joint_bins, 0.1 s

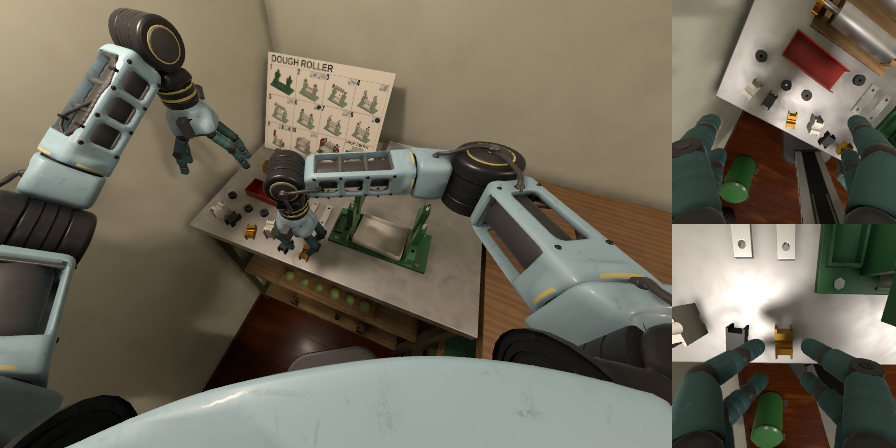R joints 79 12 -91 95 -100 88 21, 405 35 71, -1 -1 -100, -47 -88 1, 32, tips 19 -25 131, 19 23 131, -19 24 131, -19 -24 131. L joints 76 29 -52 75 68 -116 126, 561 206 214, 0 0 -100, 0 -100 0, 112, tips 19 66 131, 19 -66 131, -19 -66 131, -19 66 131. Torso joints 711. Base. Head -8 56. Camera 125 -8 559, 55 -8 -83, -14 -99 0

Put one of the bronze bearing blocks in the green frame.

128 127 128 127 128 128 128 77 128 128 128 128 128 128 128 128 128 128 128 128 128 128 128 128 128 128 128 255 128 128 128 128 128 128 128 128 128 128 128 128 128 128 128 128 128 128
